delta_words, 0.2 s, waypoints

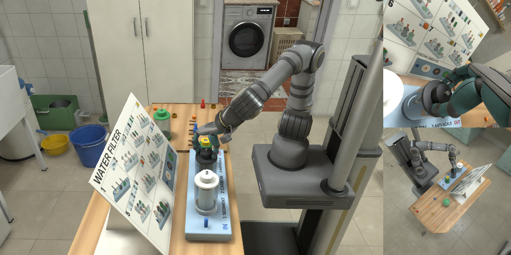R 42 522 670, 1 100 0, -80 0 60, 39, tips 12 13 104, 20 65 105, 5 65 105. Base. Camera 684, 0 55 84, 100 0 0

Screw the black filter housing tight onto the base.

R right 1 up 1 near 1 ccw 36 open 1t500500500i500501500m500501500 B500500500
